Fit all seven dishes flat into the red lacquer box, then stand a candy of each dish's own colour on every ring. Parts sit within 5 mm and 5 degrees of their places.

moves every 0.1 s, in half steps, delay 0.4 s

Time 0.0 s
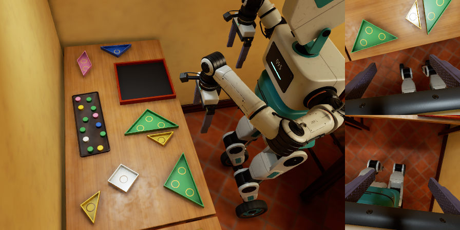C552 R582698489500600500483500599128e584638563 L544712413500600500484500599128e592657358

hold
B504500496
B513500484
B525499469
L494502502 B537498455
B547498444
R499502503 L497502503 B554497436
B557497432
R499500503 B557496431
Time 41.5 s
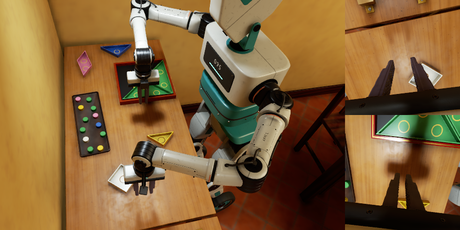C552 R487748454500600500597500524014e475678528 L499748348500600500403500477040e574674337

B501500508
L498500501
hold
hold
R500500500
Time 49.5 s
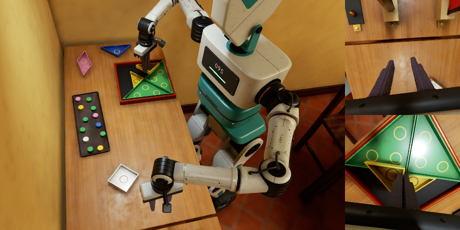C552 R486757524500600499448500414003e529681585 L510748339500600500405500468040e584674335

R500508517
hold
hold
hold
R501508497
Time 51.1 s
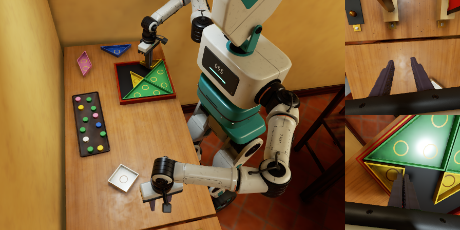C552 R489768540500600500448500414003e544679587 L510748339500600500405500468040e584675335

hold
hold
hold
R500486500
R501472497500500500506
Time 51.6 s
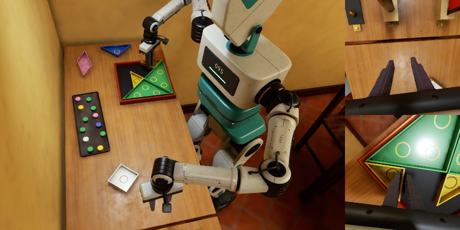C552 R489769540500600500449500414014e544679587 L510748339500600500405500468040e584675335

R498464477
R495464453
R490472424
R488482402
R488488391499498498500
R487490389
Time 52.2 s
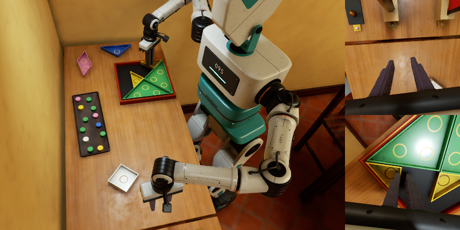C552 R489762535500600500448500414014e541679587 L510748339500600500405500468040e584675335

R490490390
R490490390
R488492391498498501500e385502418
R488494391e394496408
R488494391
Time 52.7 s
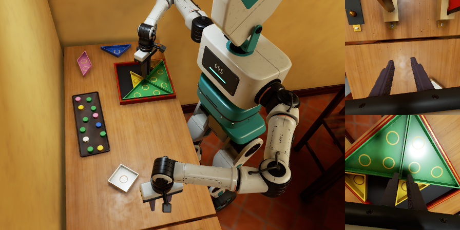C552 R486758509501600500449501414020e515681580 L510748339500600500405500468040e584675335

R488494391
R489496388
R489498388498498501500
R488498391e457496388
R488500391
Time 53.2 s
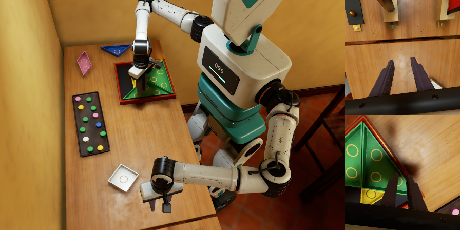C552 R482756476501600500450501413020e480681550 L510748339500600500405500468040e584674335

R488502391
R488504391498498501500
R488506391
R488510391
R488512391
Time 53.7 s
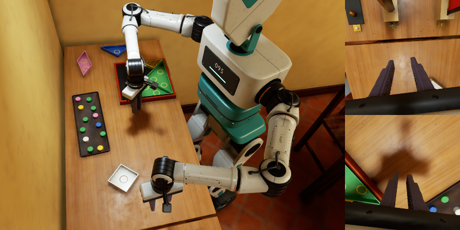C552 R479756445501600500451501413020e469681519 L510748339500600500405500468040e584674335

R486512392
R486512392499498503500
R486512392
R485514394
R487518404
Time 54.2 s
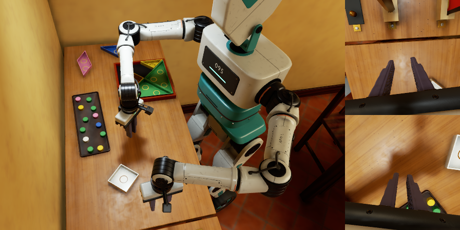C552 R476758418501600501451501413020e470683495 L510748339500600500405500468040e584674335

R490522435
R493522464
R492514486
hold
hold
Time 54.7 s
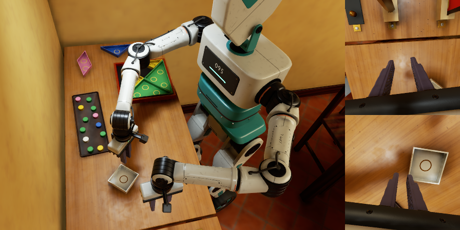C552 R474763389501600501452502412020e484687462 L510748339500600500405500468040e584674335

hold
hold
hold
R500508500
R500518500
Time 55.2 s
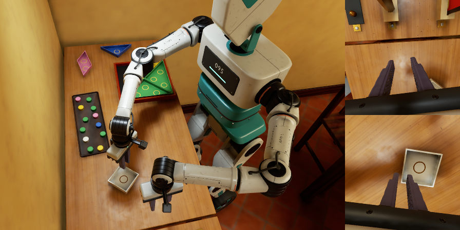C552 R473764387500600500452500412020e486688461 L510748339500600500405500468040e584674335

R500526500
R500528500
R500526500
R500520500
R500510500
hold
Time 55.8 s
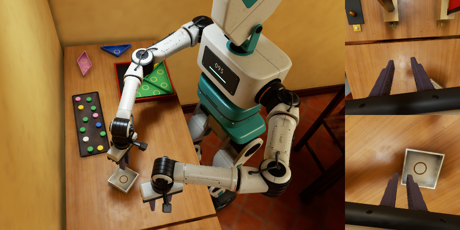C552 R473769387500600500452500412020e486691460 L510748339500600500405500468040e584674335

hold
R498500501500500500480
hold
R500500500
hold
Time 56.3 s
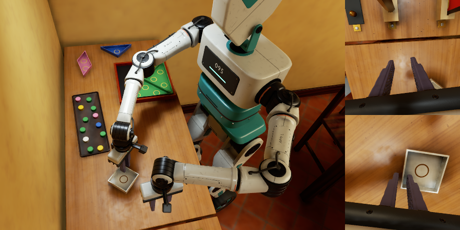C552 R473772387500600500452500412020e487692460 L510748339500600500405500468040e584674335

hold
hold
hold
hold
R500486500
R500468504500498500500
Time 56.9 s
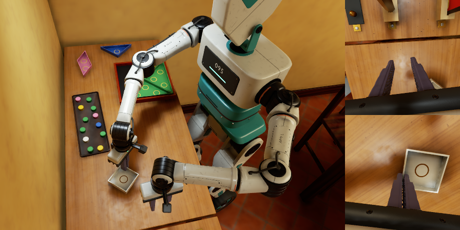C552 R473772387500600500452500412003e487692460 L510748339500600500405500468040e584674335

R498444518498494501500
R498432535499488498500
R497444565499480498500
R496466591500474500500
R494482603502470499500
R495486605501468497500
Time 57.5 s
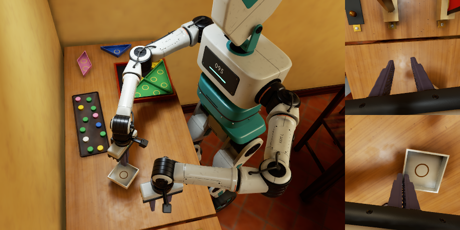C552 R472761391500600500456500410003e482687466 L510748339500600500405500468040e584674335

R498490606501468497500e471486603
R496490607501468497500
R496492607502468499500
R495494605502468499500
R495494605502468499500
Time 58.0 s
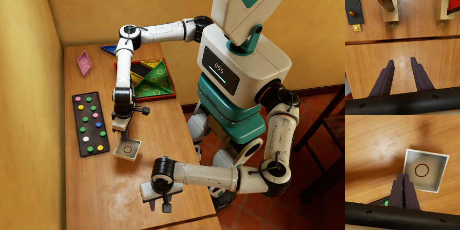C552 R471756416499600499480499402003e471683488 L510748339500600500405500468040e584674335

R494494607501468497500
R494496607501468497500
R496498607502468499500
R496500607502468499500
R496500607502468499500
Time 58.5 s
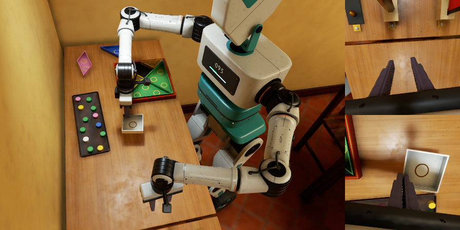C552 R470754445499600499511499401003e469681517 L510748339500600500405500468040e584674335

R495502605502468499500
R495504605502468499500
R495508605502468499500
R495508605500468500500
R495510605500468500500
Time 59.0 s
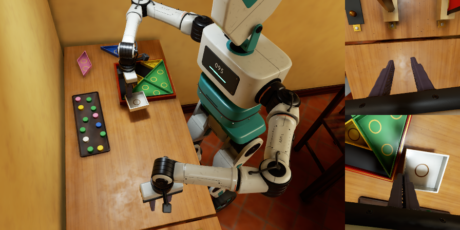C552 R469753477500600500543500410003e481681551 L510748339500600500405500468040e584674335

R495512605502468499500
R495512605502470499500
R494512603500470500500e580504546 Le502500499
R494514596500470500500e574508536
R497514587502472499500
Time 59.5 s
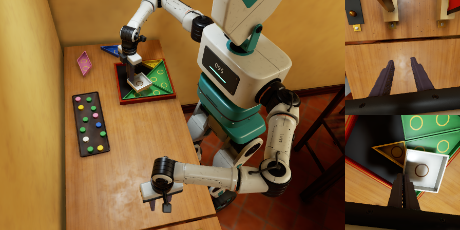C552 R468756506500600500569500427003e502681573 L510748339500600500405500468040e584674335

R498516563502480499500
R498516535500490500500
R499508513500496500500
hold
R500500500
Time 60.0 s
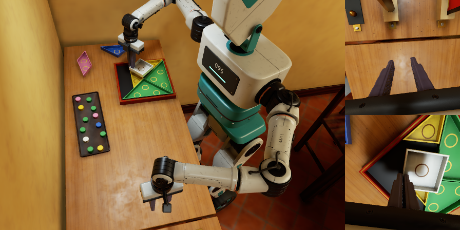C552 R467760531500600500585500447003e520681582 L510748339500600500405500468040e584674335

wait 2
R501504497
R502510499501500497500
R500512500
R500512500500500500500
R500508500
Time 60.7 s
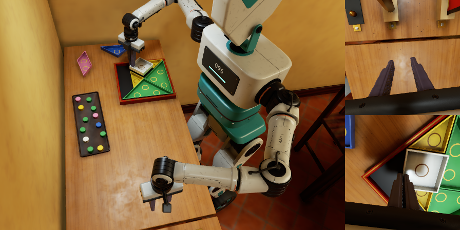C552 R466762532500600500586500448003e521681583 L510748339500600500405500468040e584674335

R500506500
R500510500
R500516500
R500516500
R502514499
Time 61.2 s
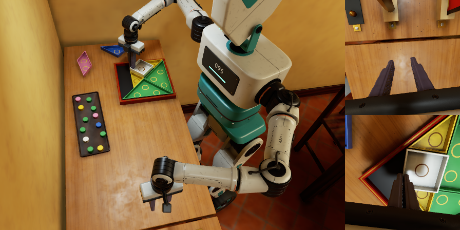C552 R467765532500600500586500449003e520681582 L510748339500600500405500468040e584674335

R504510499
R504506499
hold
R502502499
hold
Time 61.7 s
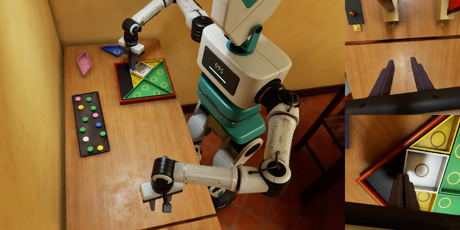C552 R467769532500600500586500449003e519681582 L510748339500600500405500468040e584674335

hold
R502502499500500500511
R502500499
R503488501
R500474504500500500517
R489462517
R480458538e517504506
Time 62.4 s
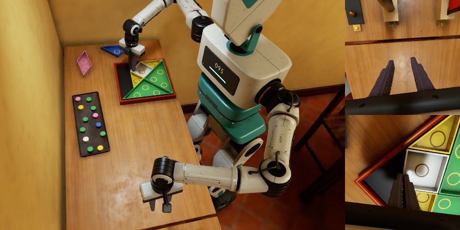C552 R467769532500600500586500449003e519681582 L510748339500600500405500468040e584674335

R467468564e521506505
R458480585e514506503
R452492593e503502501
R451502596e497500499
R454512593502498499500e488500496
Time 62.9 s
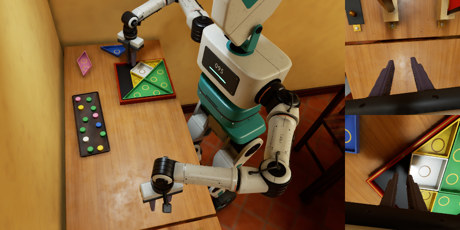C552 R463760540500600500586500449020e524681583 L510748339500600500405500468040e584674335

R459520582e483500494
R470524556
R484522530
R492514512
hold
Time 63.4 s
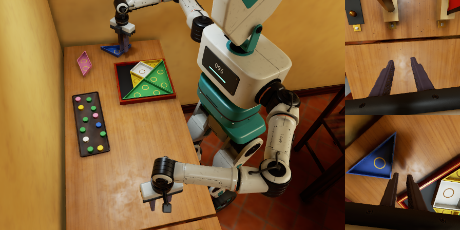C552 R451761565501600499586499449020e522682583 L510748339500600500405500468040e584674335

hold
hold
R501512502
R503522501
R500526500
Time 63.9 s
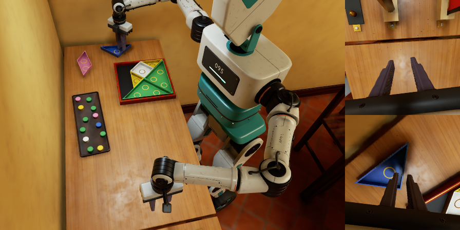C552 R448764569501600500586499449020e520681582 L510748339500600500405500468040e584674335

R500524500
R500514500
R499504498
hold
R500500500501502502480
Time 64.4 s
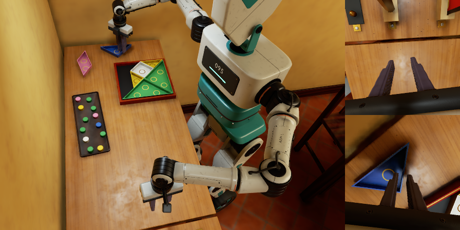C552 R449770570501600500586499449020e519681582 L510748339500600500405500468040e584674335

hold
R500500500500500500500
R500500500
hold
hold
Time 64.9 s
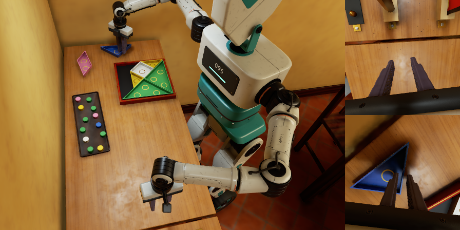C552 R448770570500600500586500448020e519681582 L510748339500600500405500468040e584674335

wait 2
R500486500
R499468498500502500500
R498446490500516500500
R499432481500532500500e509504501
R499446468500552500500e503506501
R499470458500570500500e493500498
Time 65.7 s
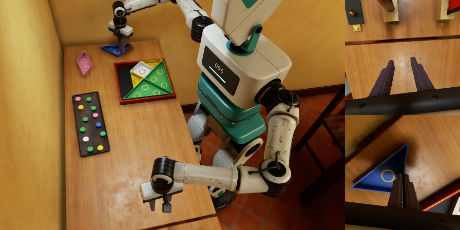C552 R448769570500600500586500449003e520681582 L510748339500600500405500468040e584674335

R497486452500578500500e487500494
R497492454500582500500e488500496
R497494454500582500500e485500495
R498496451500580500500e484500493
R498496451500580500500e484500493
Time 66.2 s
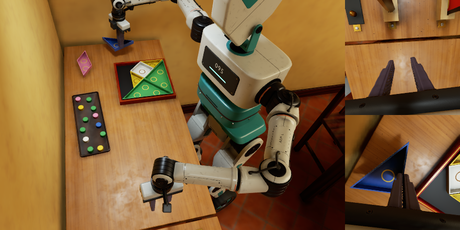C552 R448756563500600500560500420003e520681582 L510748339500600500405500468040e584674335

R497498454501580502500e482500492
R497502454500580500500
R499504453500580500500
R497504454500580500500
R497506452500580500500
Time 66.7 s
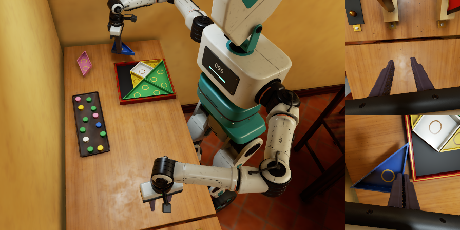C552 R447754550500600500487500401003e516682581 L510748339500600500405500468040e584674335

R497510454500578500500
R499510458500572500500
R499512470500552500500
R500514483500530500500
R500510494500514500500
